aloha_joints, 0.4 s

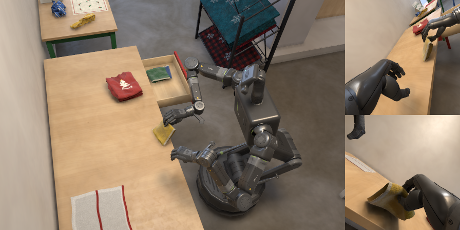R joints 91 44 -106 131 -19 -76 102, 530 -76 875, 73 18 -66, 64 16 75, 3, tips 17 41 122, 20 60 125, 4 59 125, -13 56 122, -27 57 109. L joints 54 44 -17 119 70 -83 4, 505 188 928, 18 -16 -97, -72 65 -24, 39, tips 15 -19 124, 21 -74 126, 4 -74 126, -13 -74 122, -28 -77 110. Torso joints 174. Base. Camera 780 1009 2383, -15 -60 -78, -98 17 6
[0.943, 0.774, -0.300, 2.081, 1.218, -1.454, 0.063, 0.41, 0.015, -0.019, 0.124, 0.021, -0.074, 0.126, 0.004, -0.074, 0.126, -0.013, -0.074, 0.122, -0.028, -0.077, 0.110, 1.588, 0.767, -1.859, 2.285, -0.337, -1.318, 1.777, 0.04, 0.017, 0.041, 0.122, 0.020, 0.060, 0.125, 0.004, 0.059, 0.125, -0.013, 0.056, 0.122, -0.027, 0.057, 0.109, 0.174, 0.000, 0.000, 0.000]

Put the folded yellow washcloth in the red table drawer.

[0.929, 0.791, -0.283, 2.139, 1.229, -1.468, 0.104, 0.41, 0.015, -0.020, 0.124, 0.021, -0.073, 0.125, 0.004, -0.074, 0.126, -0.013, -0.074, 0.122, -0.028, -0.077, 0.110, 1.755, 0.818, -1.802, 2.283, -0.032, -1.199, 1.692, 0.00, 0.017, 0.054, 0.117, 0.020, 0.049, 0.121, 0.004, 0.055, 0.123, -0.013, 0.055, 0.122, -0.028, 0.057, 0.109, 0.173, 0.000, 0.000, 0.000]
